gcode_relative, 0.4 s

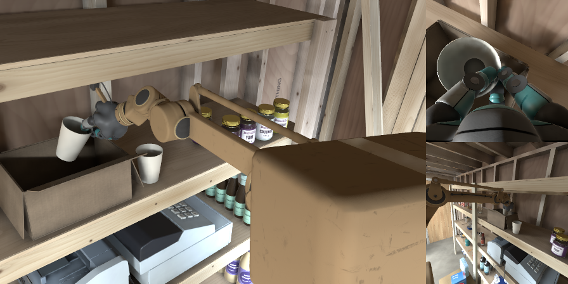R 835 14 195, 79 37 -49, 21 -91 -35, 4, tips 0 -12 120, 11 6 121, -11 7 121. Camera -62 444 683, 62 -62 -47, -68 -73 7

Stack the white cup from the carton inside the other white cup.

G91 G1 X-1.0 Y-53.8 Z29.2 A6.3 B-1.8 C-14.1 S0.0
M100 (middle) -0.2 -0.9 -0.9
